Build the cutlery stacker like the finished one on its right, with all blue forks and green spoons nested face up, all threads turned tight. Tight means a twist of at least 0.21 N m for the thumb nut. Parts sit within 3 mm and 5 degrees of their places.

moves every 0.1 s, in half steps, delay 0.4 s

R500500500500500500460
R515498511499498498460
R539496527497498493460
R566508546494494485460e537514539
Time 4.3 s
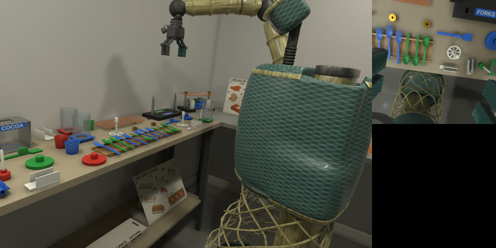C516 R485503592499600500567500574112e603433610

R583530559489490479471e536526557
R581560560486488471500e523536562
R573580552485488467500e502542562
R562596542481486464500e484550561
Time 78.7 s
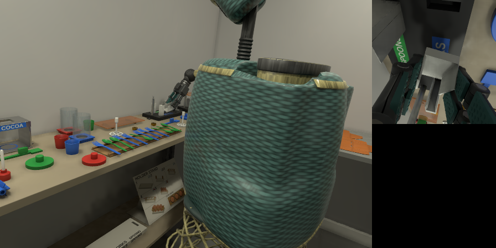C516 R486579658457586472568510427039e618521621

R505496511565494441500e391416477
R504512509557496444500e384436480
R502522506546498453500e394460485
R502522504532500467500
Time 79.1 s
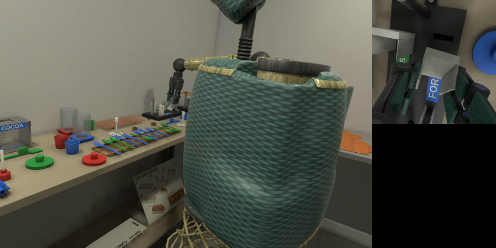C516 R487573660494598520576518437039e607500618

R503512501515500483500
R502502499
R502498499500500500500
hold
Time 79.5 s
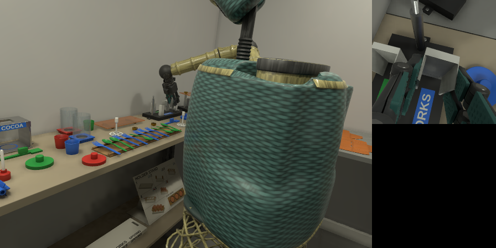C516 R488576662526580554583510445039e585486614

R498504501
R500512506
R503514512
R504512509
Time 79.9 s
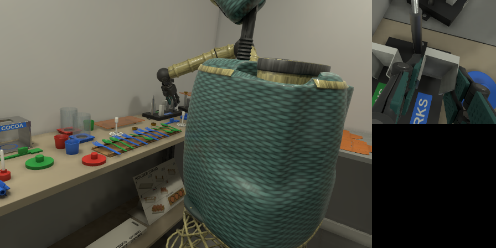C516 R488577662530576557583509445039e580485613

R504508505
R503506503
R503506503
R503506501498500496500
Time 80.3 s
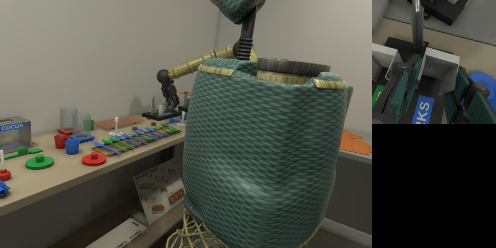C516 R489579664530576557583509445039e580486613

R501502497497500493500
R498504496495500493500
R497506497495502493500
R496508500494502491500
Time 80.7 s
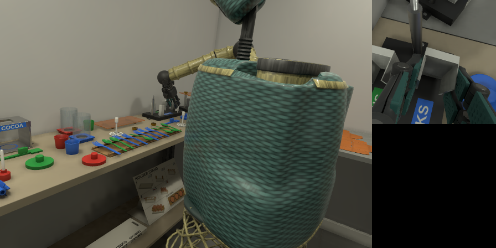C516 R489581664530576557583509445039e580487614

R494512500495500493500
R497512499e491512506
R499508498e500510504
R499504498e499506503
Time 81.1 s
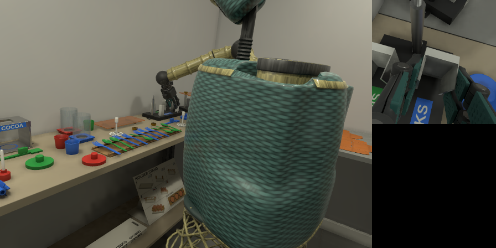C516 R489582664534576555583503445039e577487614

hold
hold
R499500498500500500514
hold
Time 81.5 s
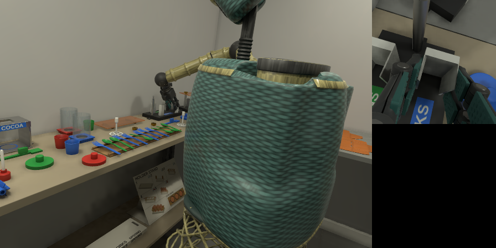C516 R489584665535576554583501445039e575489614

hold
hold
hold
hold
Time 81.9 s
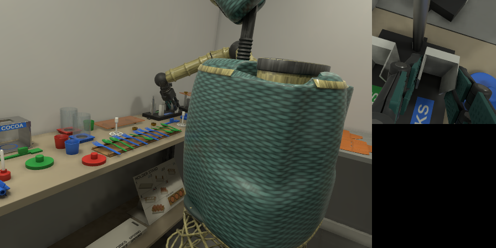C516 R488584664535576554583501445050e575489614

R495486493
R485462480
R476442456499500498493e491470484
R470434426e488466481
R466444401495494498500e486462477
R465460387488488496500e485464478
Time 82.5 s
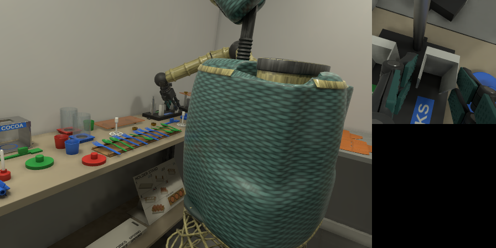C516 R488584664535576554583501445053e575488614

R466474380483482494500e484472483
R465482378480476493500e481478484
R466488375477472492500e479484487
R466490374477472492500e478488489
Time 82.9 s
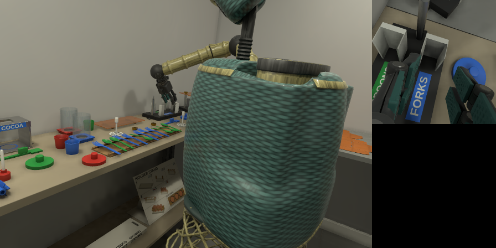C516 R482571650535577553584499446046e572481610

R465494372476470495500e474492489
R466496374476468495500e472494490
R466498375476466495500e468498491
R466500374476464495500e463500494
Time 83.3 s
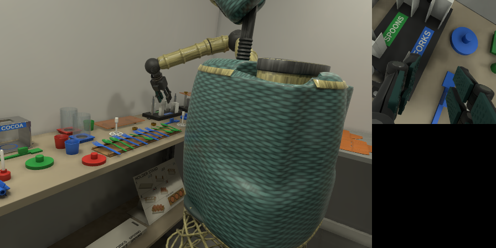C516 R474567624530582548592489462046e568476606

R466502374474464495500e460504492
R464504374475464497500e456506492
R463506373478462498500e451510492
R463508373478462500500e447512491
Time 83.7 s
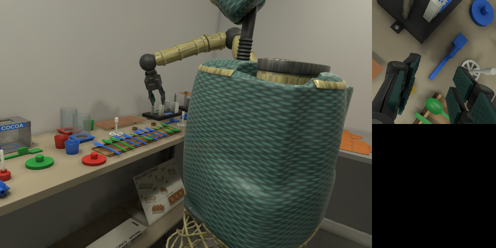C516 R467565596523588541597480488046e562474604

R465510372478460500500e444516490
R466510374481460501500e442518489
R466514375481462501500e436522487
R464516374482462503500e432522482
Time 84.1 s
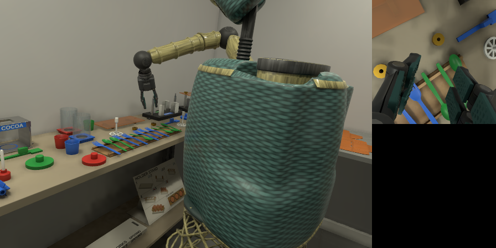C516 R459566569515594531596478518046e552474602

R464518374483462505500e429524479
R466522374484462504500e425528475
R466524375485464506500e423530471
R465528376485466506500e421530465
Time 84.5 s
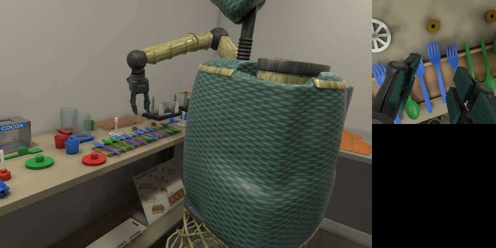C516 R452568542507597522586483548046e539477599

R465532376487468505500e417530460
R466538380490474506500e416534454
R471538393491480506500e425530453
R478534418e439522456
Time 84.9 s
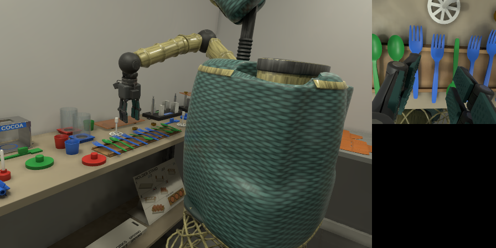C516 R444572515500599512570491571046e523482593

R484524446e457516468
R494512474e481508486
hold
hold
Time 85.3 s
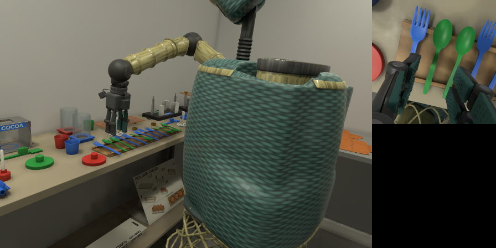C516 R437580490495600505555499584046e505488582

R500500500
R497502499500498500500
hold
hold
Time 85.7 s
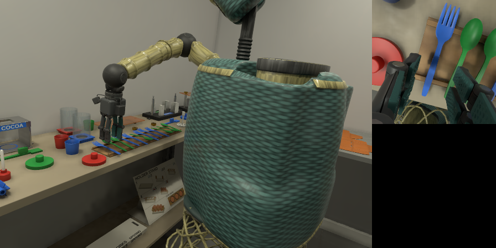C516 R435583483494600504554500584046e500490578

hold
R494524502500502500474
R489546505500504500500e484522498
R489552505e482528499
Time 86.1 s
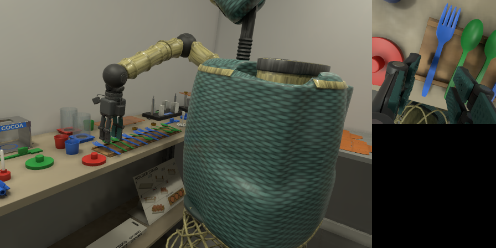C516 R435583483494600504553500585046e500490578

R494544500e487522499
R500526500e493512499
Re498504501
hold
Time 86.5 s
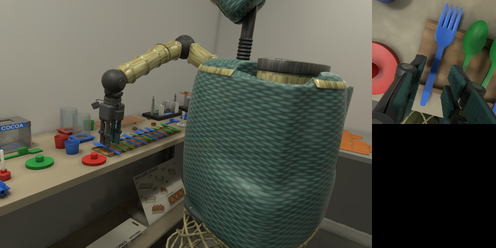C516 R433590484494600504555500584023e498492578

hold
hold
hold
hold
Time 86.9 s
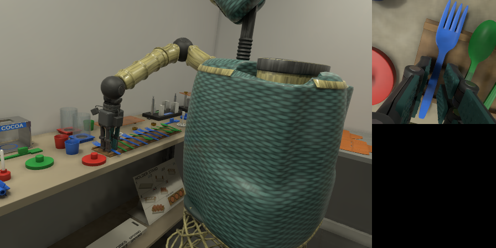C516 R433594484494600504555500584020e496495578

hold
hold
R502498499500500500487
hold
R500500500
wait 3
R500500500500500500504
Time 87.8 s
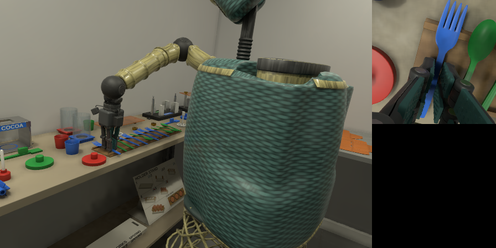C516 R433594484494600504555500584011e496495578

hold
R502486504
R504460509e519480510
R511440532500504500500e541474526
R518434566498508501500e568472550
R524434592496516502500e588474563
R528438601496524500500e596476565
R530448605497528499500e598482561
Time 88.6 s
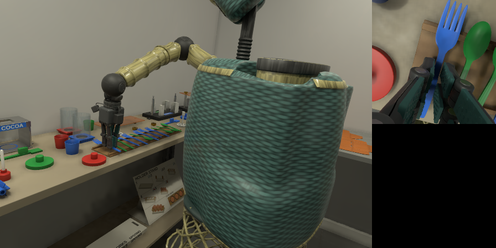C516 R433590485494600504555500584011e498493579

R529454607497530499500e599486557
R529460609496532500500e600494554
R529464613496534500500e600496550
R529470613496536500500e600500543
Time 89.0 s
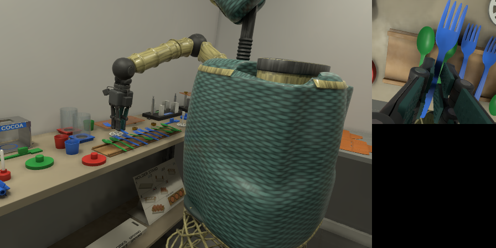C516 R439576503493600502564503577011e516487591

R531472613496536500500e598502538
R531476613496536500500e595506532
R532478615495538498500e592508529
R530484615495538498500e586512525
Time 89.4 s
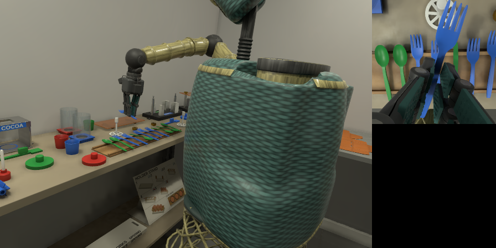C516 R445567527493600500580505559011e538486603

R530486615495538498500e582512521
R530488615495538498500e578514518
R532490615497538499500e573516515
R531494617497538499500e567516511
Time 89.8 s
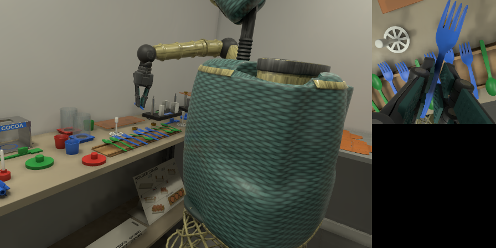C516 R452561552493600497594507535011e560487611

R530498615495536498500e560516510
R531500617495536498500e553518509
R532502615497536497500e546518507
R532506615497534497500e542520507
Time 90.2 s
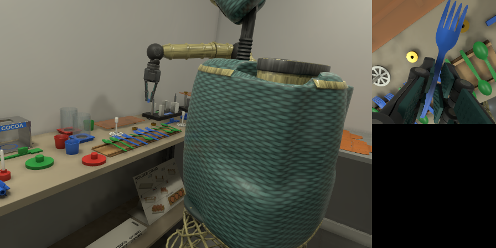C516 R459559577493600495600507506011e578491616

R530508615497532497500e535520505
R530514615497532497500e528520506
R529518613497532497500e522520506
R528522612497528497500e516520507
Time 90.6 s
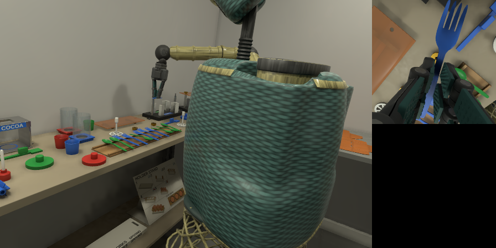C516 R466559603493599492597505478011e590495618

R528528610497522497500e509524507
R523528594499516498500e505522507
R518528570e502518506
R511518543502502499500e500514504
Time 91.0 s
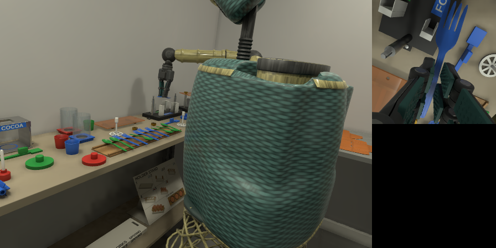C516 R473561628493599490589502455011e597500619

R502506516e498504501
hold
hold
hold
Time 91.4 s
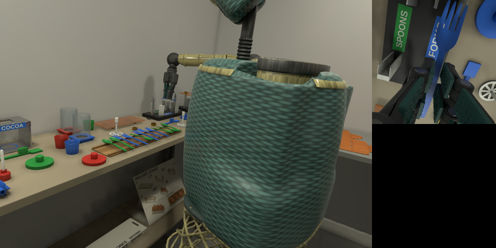C516 R479568649493599489583500444011e598505621

hold
R499526498
R499552498
R498564501504500498500e497524508
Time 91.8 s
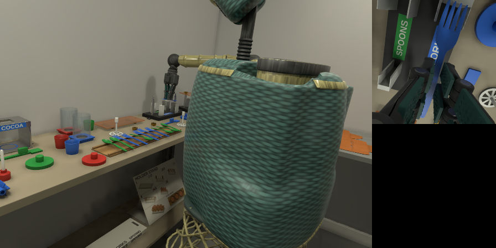C516 R480568651493599489583500444011e598505621

R498560501507500497500e494520507
R498552496512500493500e486508503
R498548494515500489500
R497546493517500489500
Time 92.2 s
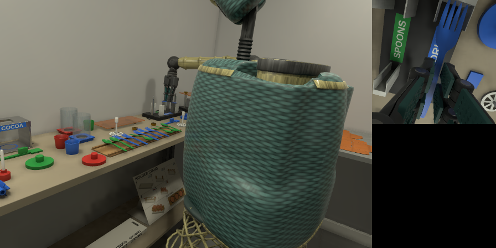C516 R480574651493599489583500444011e598507621

R498542494517500489500
R499524498510500494500
R499506498504500498500
hold
